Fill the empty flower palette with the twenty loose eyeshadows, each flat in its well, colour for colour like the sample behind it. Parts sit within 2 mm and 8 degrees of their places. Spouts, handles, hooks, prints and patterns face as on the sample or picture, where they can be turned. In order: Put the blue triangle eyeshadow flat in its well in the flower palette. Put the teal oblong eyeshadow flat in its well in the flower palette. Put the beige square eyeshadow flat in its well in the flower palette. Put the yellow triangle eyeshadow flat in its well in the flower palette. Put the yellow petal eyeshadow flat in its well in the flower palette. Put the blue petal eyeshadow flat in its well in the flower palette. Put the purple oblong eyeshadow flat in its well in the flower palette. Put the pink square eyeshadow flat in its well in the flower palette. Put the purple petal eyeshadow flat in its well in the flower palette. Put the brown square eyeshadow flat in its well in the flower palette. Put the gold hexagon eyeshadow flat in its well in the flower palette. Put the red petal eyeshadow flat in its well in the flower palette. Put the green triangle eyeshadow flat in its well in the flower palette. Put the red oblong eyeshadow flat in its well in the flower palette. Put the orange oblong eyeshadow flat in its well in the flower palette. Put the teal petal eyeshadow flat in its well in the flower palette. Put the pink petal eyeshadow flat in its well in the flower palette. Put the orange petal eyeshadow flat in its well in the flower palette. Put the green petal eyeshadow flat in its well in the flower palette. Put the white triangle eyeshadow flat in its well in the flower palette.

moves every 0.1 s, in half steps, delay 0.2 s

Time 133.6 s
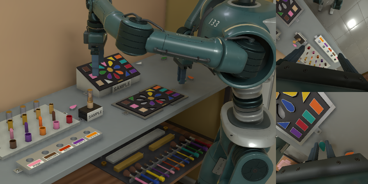C525 R555702708500600500473500596022e596587726 L475643594500600499495499400110e506591526

R419500438500510500500
R419500438500510500500
R417500437500510500500
R417500437500508500500
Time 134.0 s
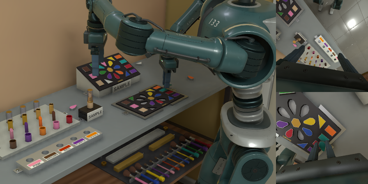C525 R537702695500600500480500598022e589605729 L475643594500600499495499400110e506591526

R417500437500508500500
R422502443500510500500
R427506446500510500500e435574473
R446510459500508502500
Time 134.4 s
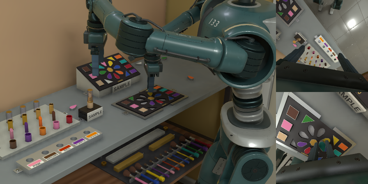C525 R520702683500600500487500599022e577626726 L475643594500600499495499400110e506591526

R467514475500506502500
R487516488
R497514497
R502508500
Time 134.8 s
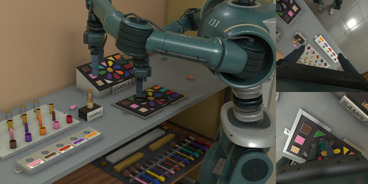C525 R511705677500600500492500600022e569634722 L475643594500600499495499400110e506591526

R502504500
hold
hold
R500502500
R500504500500502500500
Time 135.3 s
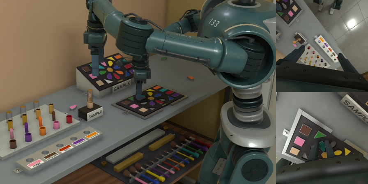C525 R512706677499600500492500600022e569634722 L475643594500600499495499400110e506591526

R500508500
R500510500
R500510500
R500508500
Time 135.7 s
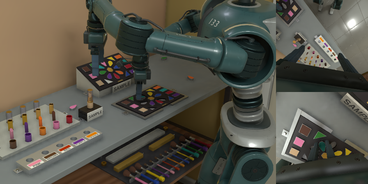C525 R512708677500600500492500600022e569635722 L475643594500600499495499400110e506591526

R500506500
hold
hold
hold
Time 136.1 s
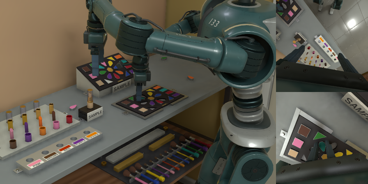C525 R512709677499600500492500600022e569635722 L475643594500600499495499400110e506591526

R500500500500500498504
hold
hold
hold
hold
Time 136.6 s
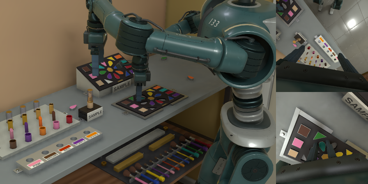C525 R512709677500600500492500600026e569635721 L475643594500600499495499400110e506591526

hold
R500492500
R498482500500498502506
R486476497500490502500
R473474491500480500500
R448480478500472498500
R423484470500468500500
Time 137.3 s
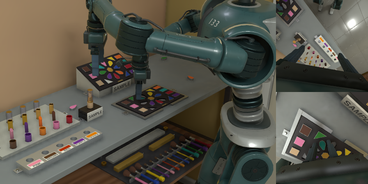C525 R509704676500600500485500599032e567635721 L475643594500600499495499400110e506591526

R408488464500466500500
R404490463500464500500
R401490460500464500500
R398490461500466500500
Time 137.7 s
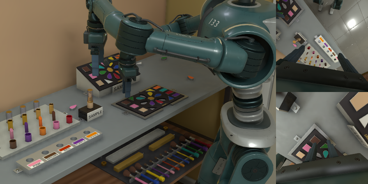C525 R494702670500600500465500594032e552641712 L475643594500600499495499400110e506591526

R400494462500466502500
R400498462500466502500
R401500460501466502500
R401500460501466502500
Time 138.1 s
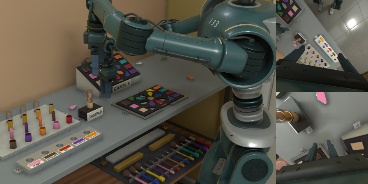C525 R470701662501600500440501580032e535642698 L475643594500600499495499400110e506591526

R404500463500466502500
R411504467500466502500
R434520475500468502500
R459536483500474502500
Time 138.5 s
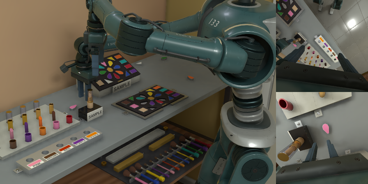C525 R452701655501600500424501565032e520637679 L475643594500600499495499400110e506591526

R481530495500486502500
hold
hold
R502502500502500500500
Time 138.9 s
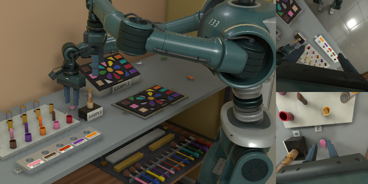C525 R445705652500600499415500553032e516636668 L475643594500600499495499400110e506591526

hold
R500504500
R501516502
R503530503500500500497
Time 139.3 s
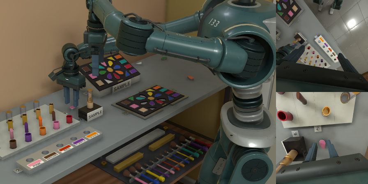C525 R445706652500600500415500553032e516636668 L475643594500600499495499400110e506591526

R502526500
R500510500500500500497
hold
R500500502500500500497
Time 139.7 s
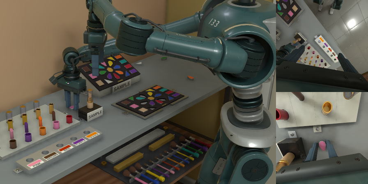C525 R445710652500600500415500553026e517637666 L475643594500600499495499400110e506591526

hold
R498500500500500500497
hold
R500500498500500500497
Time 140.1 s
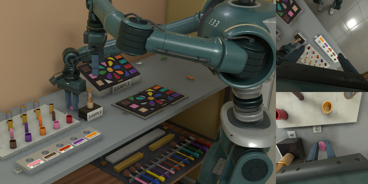C525 R445710652500600500415500553023e516637666 L475643594500600499495499400110e506591526

R500500500
hold
hold
R500484500
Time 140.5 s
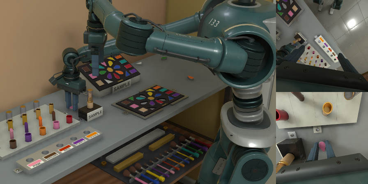C525 R445710652500600500415500553022e516637666 L475643594500600499495499400110e506591526

R502470500500502500500
R509460504500512500500
R522462510498522500500
R542470523500530500500
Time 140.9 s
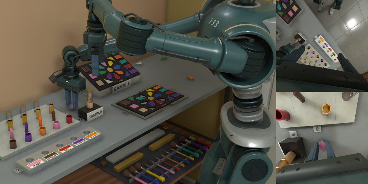C525 R445706652500600500416500554022e517636670 L475643594500600499495499400110e506591526

R562482532500536500500
R575492538500538500500
R579496539498540500500
R579500539499538498500
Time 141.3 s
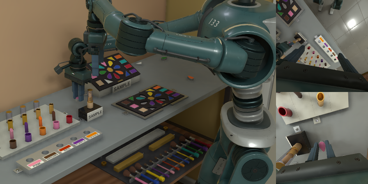C525 R455701657499600500430499572022e526639688 L475643594500600499495499400110e506591526

R579502539499538498500
R579502539500538498500e565510560
R578504541500538498500e568508557
R578506541500540500500
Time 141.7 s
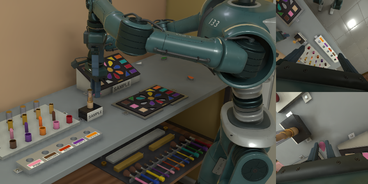C525 R472701665500600500453500588022e539641703 L475643594500600499495499400110e506591526

R579506539500540500500
R579504539499538498500
R578504541499538498500
R578504541500538500500
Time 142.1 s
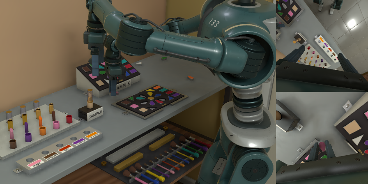C525 R491702675500600500483500598022e554640714 L475643594500600499495499400110e506592526

R579504539500538500500
R577506538500538498500
R568508534500538498500
R551512526500534500500
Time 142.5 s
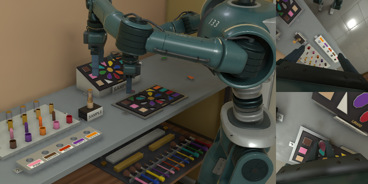C525 R507702683500600500510500599022e569633722 L475643594500600499495499400110e506592526

R531514516498536500500
R514510508499562498500
R503506503500586498500
R500508500500564500500
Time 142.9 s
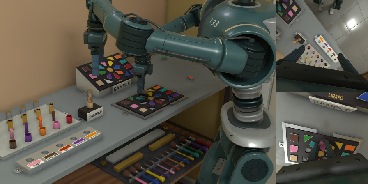C525 R515704686500600500534500594022e576628725 L475643594500600499495499400110e506592526

R500510500500526500500
R500508500
hold
hold
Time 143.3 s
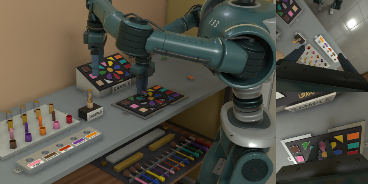C525 R515706686500600500566500575022e575630725 L475643594500600499495499400110e506592526

hold
R502502500500502500500
R502504500
R502506500500502500500
R500508500
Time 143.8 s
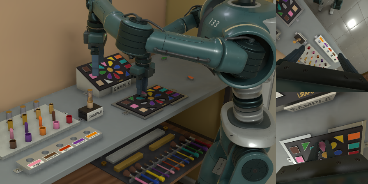C525 R515707686500600500567500575022e576630725 L475643594500600499495499400110e506591526

R500508500
R500508500
R500506500
hold
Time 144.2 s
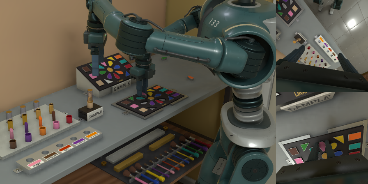C525 R515708687500600500567500574022e576630725 L475643594500600499495499400110e506591526

hold
hold
R500500500500500500504
hold
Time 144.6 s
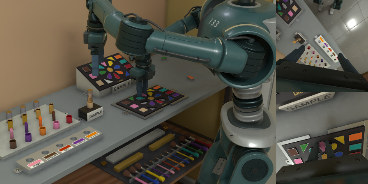C525 R515709687500600500567500574022e575631725 L475643594500600499495499400110e506592526

hold
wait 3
R500490500
R502482500500500500506
R508476508500502500500
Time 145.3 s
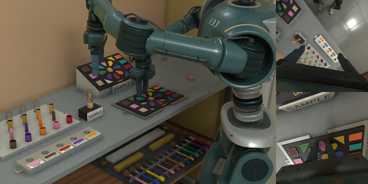C525 R515709687500600500567500574026e576630725 L475643594500600499495499400110e506592526

R520474520500504500500
R540476537500508500500
R559482552500508500500
R570490564500508500500
